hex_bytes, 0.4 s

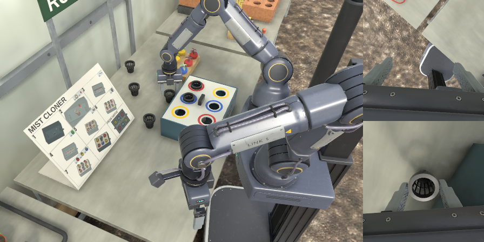R -33 968 1124, 0 100 0, 99 0 12, 54. L 43 700 390, 0 100 0, -22 0 97, 110. Base. Camera 1025, 2 72 69, 100 -3 0

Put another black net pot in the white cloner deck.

7FF7FF6188008008008C5804803801800800800000800800800
